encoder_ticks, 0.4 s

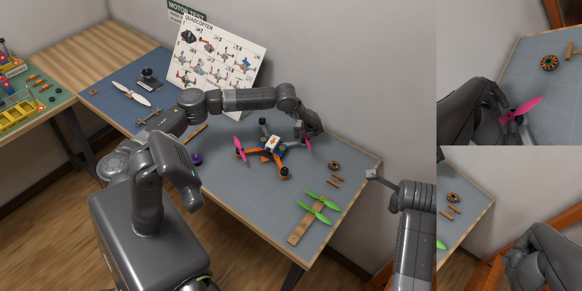R joints 111 49 -81 83 84 -74 20, 620 -261 166, 0 1 -100, 96 27 0, 0, tips 21 44 80, 18 48 125, 6 43 74, -10 40 66, -22 39 60. L joints 99 24 -84 59 81 -59 11, 710 120 43, 0 0 -100, -90 44 0, 11, tips 18 -28 107, 17 -65 108, 6 -43 71, -10 -41 61, -22 -40 55. Torso joints 188. Base. Camera -11 -362 935, 37 54 -76, 82 -57 0
3311,2603,1131,2996,3001,1203,2278,0,21,44,80,18,48,125,6,43,74,-10,40,66,-22,39,60,3177,2320,1089,2723,2967,1382,2169,11,18,-28,107,17,-65,108,6,-43,71,-10,-41,61,-22,-40,55,188,0,0,2048

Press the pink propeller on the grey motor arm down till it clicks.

3310,2603,1131,2996,3001,1203,2277,0,21,45,80,18,47,124,6,44,74,-10,40,67,-22,38,60,3185,2280,1101,2654,2980,1372,2134,11,18,-28,107,17,-65,108,6,-43,74,-10,-40,66,-22,-41,58,188,0,0,2048
